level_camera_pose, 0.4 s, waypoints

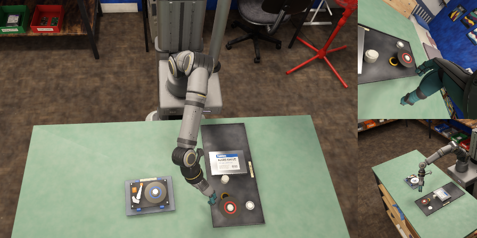R 131 1103 315, 1 100 -1, 70 -1 -71, 66, tips 13 -6 104, 18 72 105, 3 72 105. Base. Camera 1190, 3 87 50, 100 -3 0
R533776329501600499570499429066t500500500i500500500m500500500 B500500500

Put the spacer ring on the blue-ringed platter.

R561777325501600498557498418048t500511501i500494500m500496500
